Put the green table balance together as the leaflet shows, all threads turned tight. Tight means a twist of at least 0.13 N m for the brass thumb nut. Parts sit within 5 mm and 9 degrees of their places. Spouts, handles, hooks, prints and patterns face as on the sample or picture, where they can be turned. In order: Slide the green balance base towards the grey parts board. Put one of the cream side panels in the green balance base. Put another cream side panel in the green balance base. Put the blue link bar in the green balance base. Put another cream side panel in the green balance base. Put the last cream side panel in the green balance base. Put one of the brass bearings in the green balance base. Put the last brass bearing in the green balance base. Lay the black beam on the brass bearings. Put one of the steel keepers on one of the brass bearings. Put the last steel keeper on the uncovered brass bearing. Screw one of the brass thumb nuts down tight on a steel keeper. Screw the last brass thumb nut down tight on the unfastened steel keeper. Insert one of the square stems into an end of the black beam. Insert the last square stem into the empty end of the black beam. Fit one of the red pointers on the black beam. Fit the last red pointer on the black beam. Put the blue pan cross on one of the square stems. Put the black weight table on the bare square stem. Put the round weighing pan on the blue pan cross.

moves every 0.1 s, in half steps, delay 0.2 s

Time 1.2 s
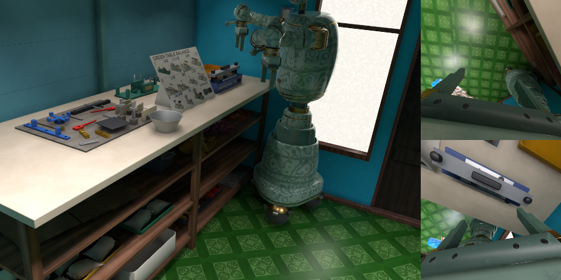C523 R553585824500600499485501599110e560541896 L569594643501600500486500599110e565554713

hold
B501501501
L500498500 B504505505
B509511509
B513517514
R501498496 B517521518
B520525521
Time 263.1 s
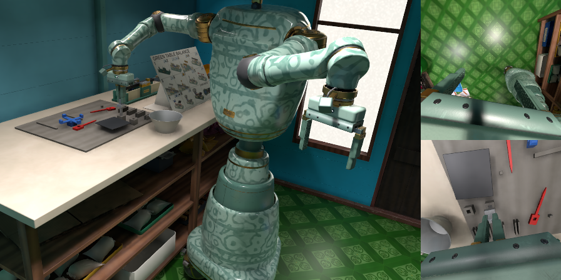C523 R412621639501600498412502547009e446541699 L570582439500600501433500574110e532548497

R502450517
R504450534
R508452559e546492546
R512456584
R513458604
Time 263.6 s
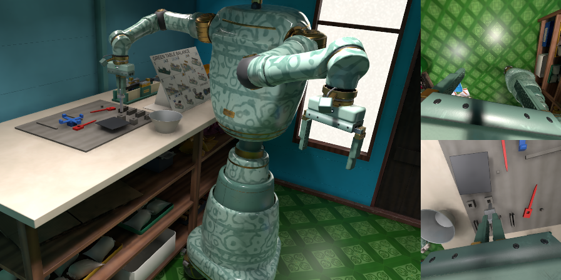C523 R413610643501600498411501547009e450538703 L570582439500600501433500574110e532547497

R513458617
R514460619502502499500
R515460621
R515466621e575480527
R513472621e569482520
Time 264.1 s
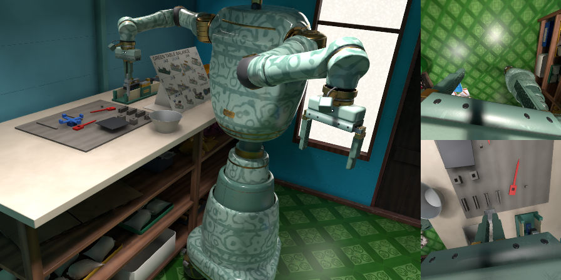C523 R416600669500600498412501547009e470534717 L570582439500600501433500574110e532548497

R514482623e562484515
R515488625e553484511
R516494627e544486506
R516498627e531490504
R515498625e522492502
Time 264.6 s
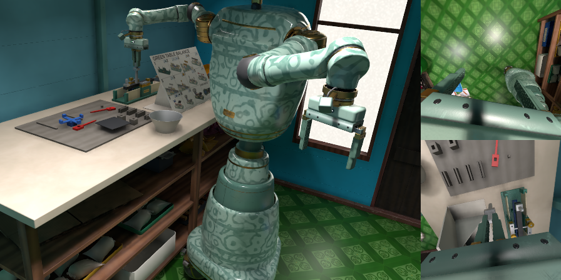C523 R419594701500600498412501547009e488529722 L570582439500600501433500574110e532547497

R516498627504502500500e514494502
R518500626e503498501
R515504625e488502499
R514512623e477510499
R513520617e467520497
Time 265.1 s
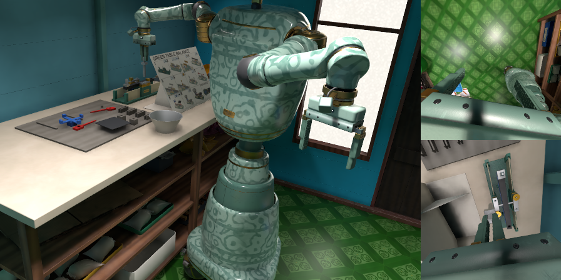C523 R423594734500600499412501548009e493528723 L570582439500600501433500574110e532547497

R512528597
R509530574
R505526549
R499518525
R498508510
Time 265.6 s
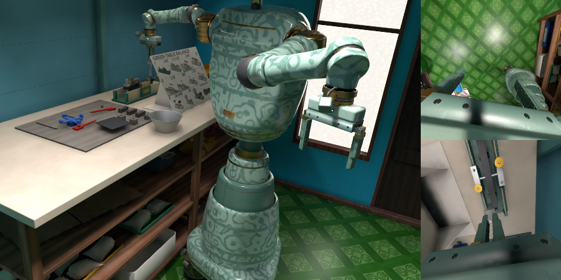C523 R427599761500600499412500548009e486533722 L570582439500600501433500574110e532548497

hold
hold
hold
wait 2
R498502501
R499504503
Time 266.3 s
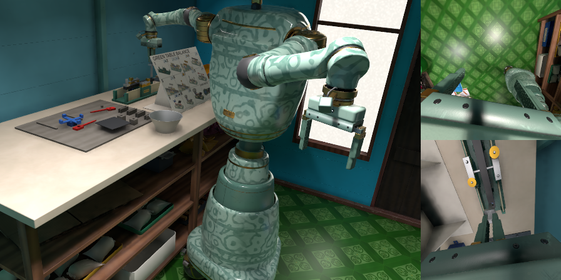C523 R427602765500600500412500548009e483535721 L570582439500600501433500574110e532548497

R500508504498498501500
R501508506
R500510504
R499510503501500502500
R500510500
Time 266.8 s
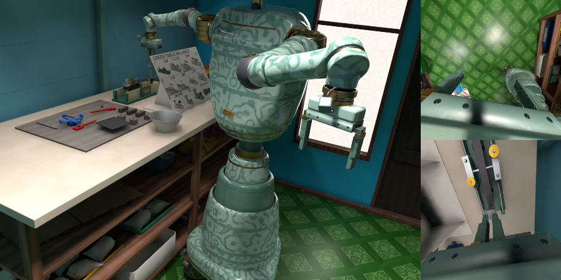C523 R427604766499600499412500547009e482536721 L570582439500600501433500574110e532548497

R502510499
R502510499
R500510500
R500510500
R500510500
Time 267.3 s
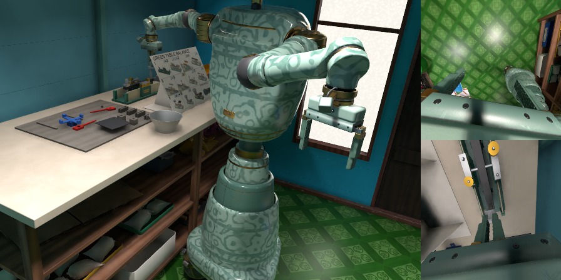C523 R426607766499600499412499547009e482538721 L570582439500600501433500574110e532548497

R500508500
R500508500
R502510499
R502510499
R500510500
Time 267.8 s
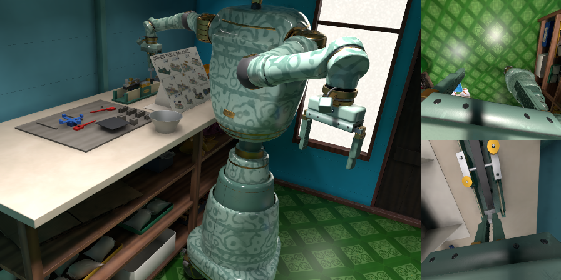C523 R426610766499600499412499547009e481539721 L570582439500600501433500574110e532548497

R500510500
R500510500
R502510499
R502510499
R500510500
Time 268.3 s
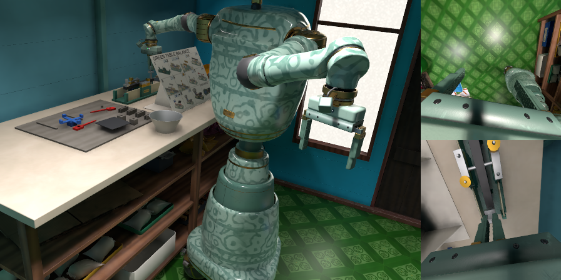C523 R426613766499600499412499547009e480541720 L570582439500600501433500574110e532548497

R500510500
R500510500
R502510499
R502510499
R500510500
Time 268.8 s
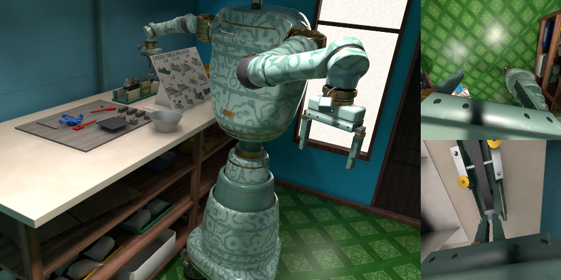C523 R426616766499600500412499547009e480543720 L570582439500600501433500574110e532548497

R500510500
R500510500
R500510500
R500510500
R500508500500500500510
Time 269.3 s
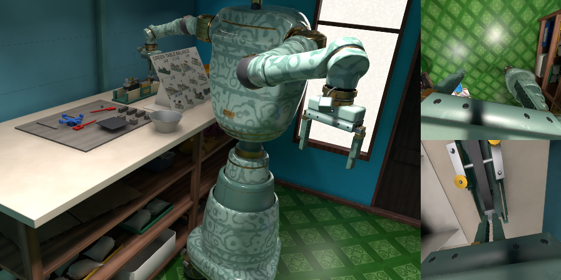C523 R426619766499600499412499547009e479545720 L570582439500600501433500574110e532548497

R502506499
hold
hold
hold
hold
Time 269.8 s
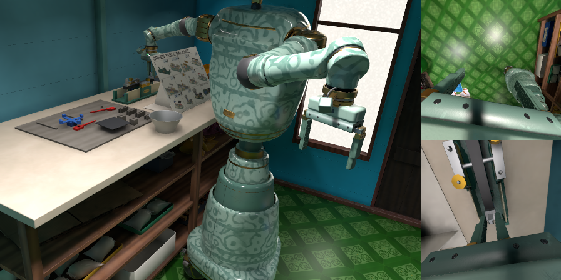C523 R426622766499600499412499547019e478546720 L570582439500600501433500574110e532548497

R500490500
R500482500
R501472502
R501464497
R497462486500502500500e518482509
R489466470500504500500e522480507
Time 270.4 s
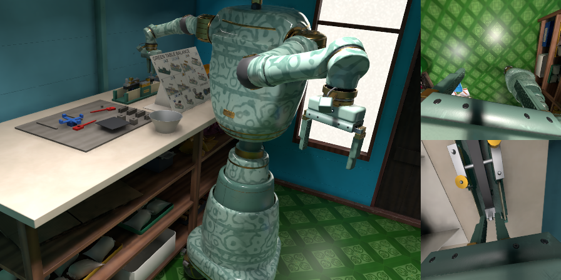C523 R426617766499600499412499547019e479544720 L570582439500600501433500574110e532548497

R478476444500506500500e522478507
R468486417500508500500e519480506
R460494397500510500500e513486502
R456498385500510500523e500492500
R453500378498510501500e487496498
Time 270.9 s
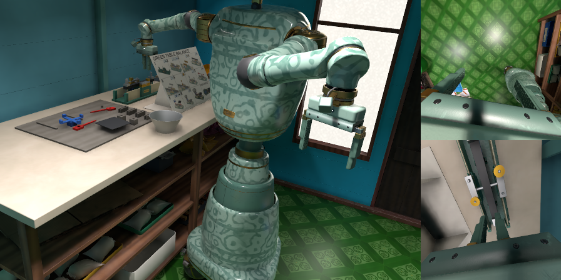C523 R421610752499600500414499552019e485538722 L570582439500600501433500574110e532548497

R453500378498512501500e477500494
R455500379498512501500e464506492
R454504377499512498500e460508487
R454514382500512500500
R456528385500510500500
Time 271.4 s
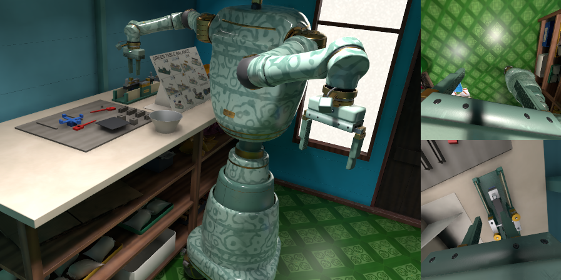C523 R409610721499600500420499560042e481537721 L570582439500600501433500574110e532548497

R459544391498510501500
R458556393498510501500
R460564397500510500500
R462566400500508500500
R466560409498508501500
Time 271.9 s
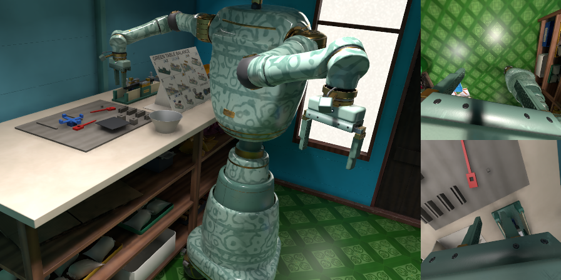C523 R398620691500600500426500568042e465540714 L570582439500600501433500574110e532548497

R473550426499508503500
R480536448
R488522468500502500500
R495510487500502500500
hold
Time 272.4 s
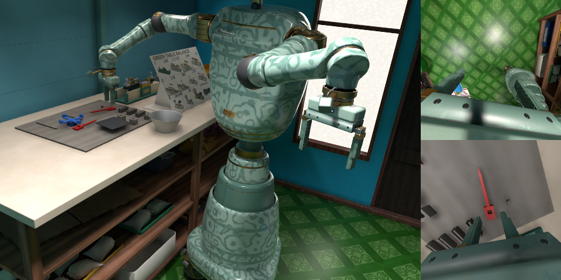C523 R391633672500600500430500572042e447542701 L570582439500600501433500574110e532548497

hold
R500498500
R500500500
R500504500
R498510501498500501500
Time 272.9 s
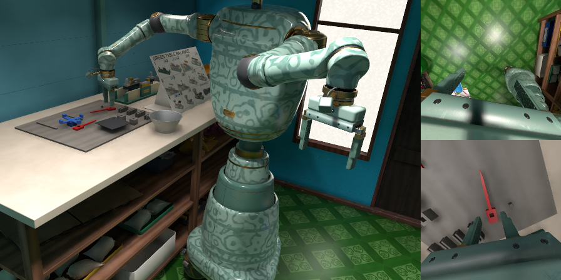C523 R391635670500600500431500572042e445542699 L570582439500600501433500574110e532548497

R497518499496500500500
R497528499496498500500
R497530499
R498522501
R500512500
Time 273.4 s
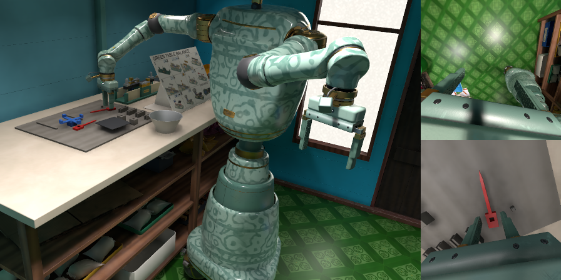C523 R390640670500600498431502572042e444543697 L570582439500600501433500574110e532548497

R503504501
hold
hold
R500498500498500501460
R500498500500500500460
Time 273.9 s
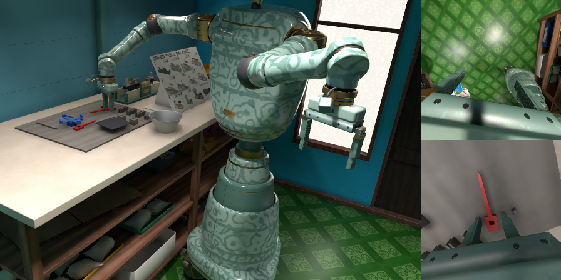C523 R390642670500600498431502572042e442544695 L570582439500600501433500574110e532548497

R500500500500500500476
hold
hold
hold
R501492502
R502484504
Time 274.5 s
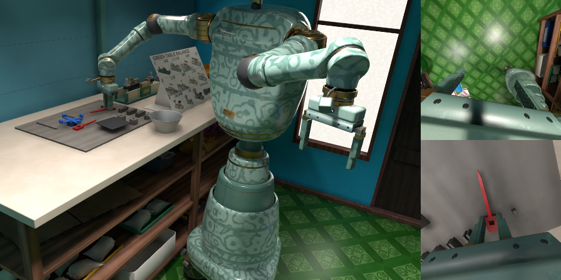C523 R390642670500600497431502572024e442544695 L570582439500600501433500574110e532548497

R506470512
R512456528500498500500
R520440551500494500500
R529432573502494499500
R535428590501492497500
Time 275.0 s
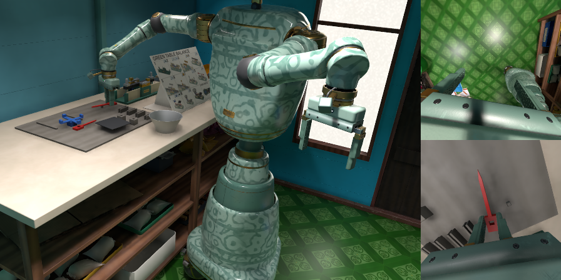C523 R391636673499600497430501571024e446542700 L570582439500600501433500574110e532548497

R539428597499492498500e578490554
R542430602499490498500e579492549
R542434607502490499500
R543446608502490499500
R543460613502490499500
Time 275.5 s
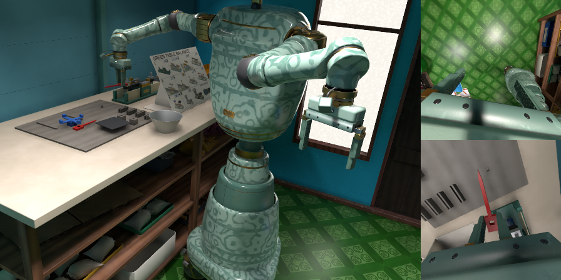C523 R401616698500600497424501565024e466539715 L570582439500600501433500574110e532548497

R546476618502490499500e548488518
R547490620502490499500e543496514
R548498624502488499500e532500510
R547500622502488499500
R548500624502488499500
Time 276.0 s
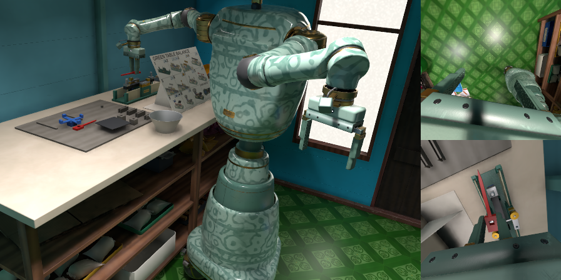C523 R412609729500600499418501558024e480536721 L570582439500600501433500574110e532548497

R545502617502488499500
R539504601503490501500
R530506579503492501500
R520508551
R509508527
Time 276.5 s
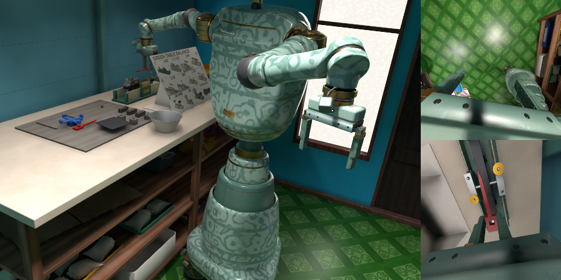C523 R422610756500600499413500550024e483536721 L570582439500600501433500574110e532548497

R504504512
R502500504500498500500
hold
hold
hold
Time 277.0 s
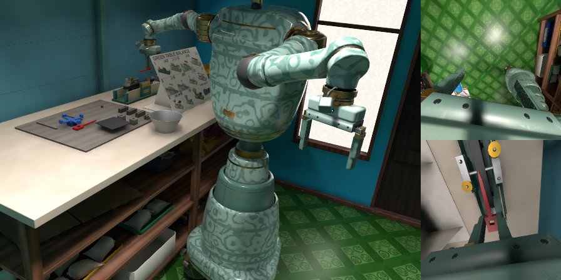C523 R425612764500600500412500548024e480539721 L570582439500600501433500574110e532548497

hold
R499500498
R499504498498500501500
R500508500
R500510500
R500510500
R500510500
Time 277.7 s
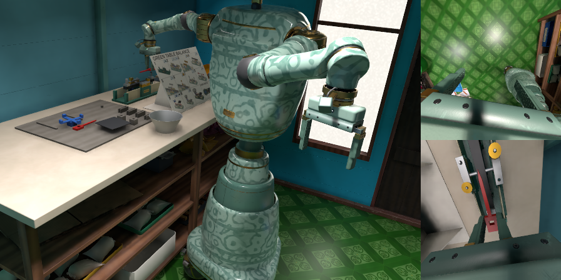C523 R425613763499600499412500548024e480539720 L570582439500600501433500574110e532548497

R501510502499500503500
R503510501
R502510499
R499510498e502514499
R500510500
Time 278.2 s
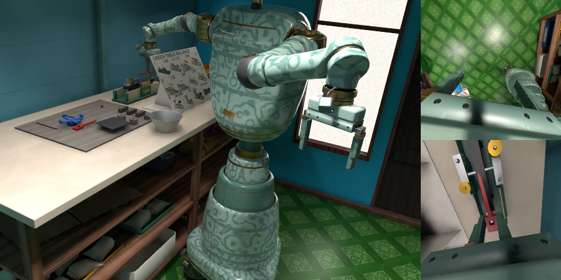C523 R425617763498600499412499548024e480541720 L570582439500600501433500574110e532548497

R501510502
R500510500
R500510500
R502510499
R502510499
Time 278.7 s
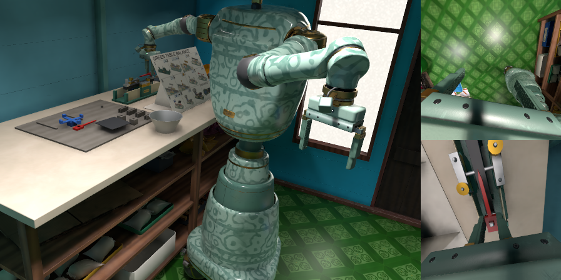C523 R425619763498600499412499548024e479544720 L570582439500600501433500574110e532548497

R500510500
R500510500500500500510
hold
hold
hold
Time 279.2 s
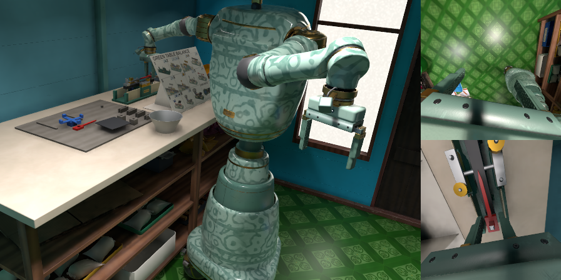C523 R425623763498600499412499548034e479546720 L570582439500600501433500574110e532548497

R501500502
hold
hold
hold
R500490500
R500480500
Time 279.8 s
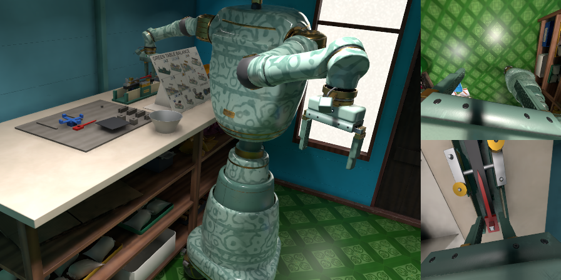C523 R425623763498600499412499548034e479546720 L570582439500600501433500574110e532548497

R500466496
R498458488
R491456469
R483462446
R473476417
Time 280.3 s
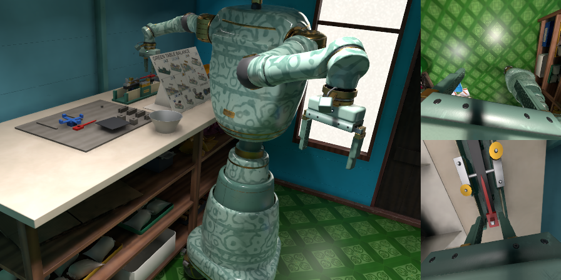C523 R424615762498600499412499548034e481542721 L570582439500600501433500574110e532548497

R464488397e511486503
R461496385e500494500
R460498379500500500508e487494498
R460500374e479498495
R459500377e469502492
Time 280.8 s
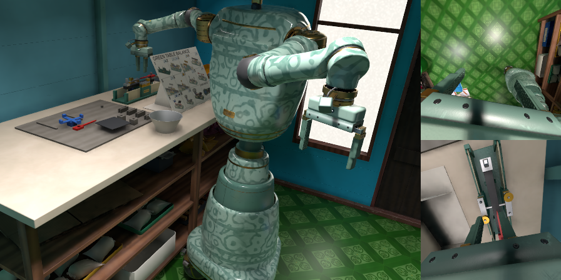C523 R417610740499600499412499548034e485535722 L570582439500600500433500574110e532548497

R458504375e455510487
R460510379
R459514377
R459518377500498500500
R460522379
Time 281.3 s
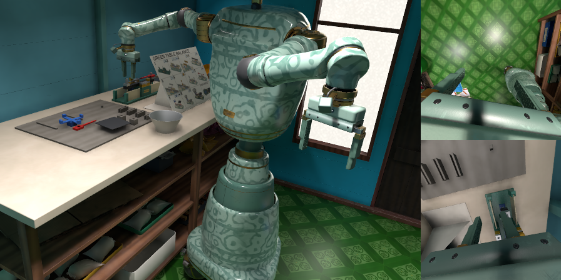C523 R406611705499600500412499548042e476536719 L570582439500600501433500574110e532548497

R460522379
R462522380
R462522380
R461522381
R460522379
